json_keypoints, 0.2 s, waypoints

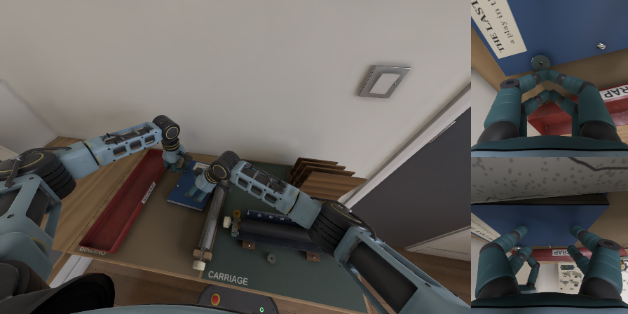R 438 219 45, 7 58 -81, -99 11 0, 62, tips 19 -40 131, 19 38 131, -19 38 131, -19 -38 131. L 528 330 36, 3 8 -100, -93 37 0, 0, tips 19 2 125, 19 -5 127, -19 -5 127, -19 5 127. Base. Camera 131 17 586, 67 11 -74, 16 -99 0
{"right": {"points": [429.7, 149.5, 142.3, 478.2, 214.9, 45.1, 397.0, 223.6, 44.8], "thumb": [18.8, -40.1, 130.8], "index": [18.6, 37.8, 130.5], "middle": [-18.6, 37.6, 131.0], "ring": [-18.6, -37.5, 131.2]}, "left": {"points": [524.4, 320.3, 155.9, 519.0, 334.0, 36.4, 537.6, 326.6, 36.4], "thumb": [18.6, 2.4, 124.6], "index": [18.6, -5.4, 127.1], "middle": [-18.6, -4.9, 126.8], "ring": [-18.6, 5.1, 126.7]}, "base": [0.0, 0.0, 0.000]}

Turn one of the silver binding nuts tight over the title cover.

{"right": {"points": [430.4, 148.8, 133.4, 477.3, 214.6, 36.2, 398.3, 223.1, 36.3], "thumb": [19.7, -39.3, 131.5], "index": [18.6, 36.2, 131.6], "middle": [-18.6, 37.9, 131.1], "ring": [-18.6, -38.4, 131.0]}, "left": {"points": [526.8, 312.0, 155.3, 529.0, 325.2, 35.7, 540.3, 308.8, 35.7], "thumb": [18.5, 2.4, 126.1], "index": [18.6, 2.6, 122.6], "middle": [-18.6, 2.6, 122.3], "ring": [-18.6, -2.4, 122.2]}, "base": [-0.2, -0.2, -0.001]}
